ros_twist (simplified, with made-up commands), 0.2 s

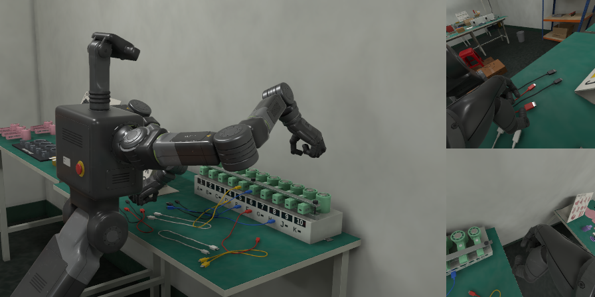R 473 -430 323, 14 25 -96, 65 -75 -10, 11, tips 17 29 107, 17 66 108, 6 43 74, -10 40 65, -21 39 60. L 264 193 41, 14 38 -91, 93 -37 -1, 14, tips 17 -27 107, 17 -67 108, 6 -44 74, -10 -40 66, -22 -39 59. Base. Camera -779 -1593 776, 60 76 -25, 78 -62 1

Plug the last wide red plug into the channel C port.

right_twist: {linear: {x: 0.000, y: 0.000, z: 0.000}, angular: {x: 0.00, y: 0.00, z: 0.00}}
right_gripper: {position: 0.011}
right_thumb: {thumb_x: 0.000, thumb_y: 0.000, thumb_z: 0.000}
right_index: {index_x: 0.000, index_y: 0.000, index_z: 0.000}
right_middle: {middle_x: 0.000, middle_y: 0.000, middle_z: 0.000}
right_ring: {ring_x: 0.000, ring_y: 0.000, ring_z: 0.000}
right_little: {little_x: 0.000, little_y: 0.000, little_z: 0.000}
left_twist: {linear: {x: -0.002, y: -0.001, z: -0.008}, angular: {x: 0.00, y: 0.00, z: 0.00}}
left_gripper: {position: 0.014}
left_thumb: {thumb_x: 0.000, thumb_y: 0.000, thumb_z: 0.000}
left_index: {index_x: 0.000, index_y: 0.000, index_z: 0.000}
left_middle: {middle_x: 0.000, middle_y: 0.000, middle_z: 0.000}
left_ring: {ring_x: 0.000, ring_y: 0.000, ring_z: 0.000}
left_little: {little_x: 0.000, little_y: 0.000, little_z: 0.000}
cmd_vel: {linear: {x: 0.000, y: 0.000}, angular: {z: 0.00}}
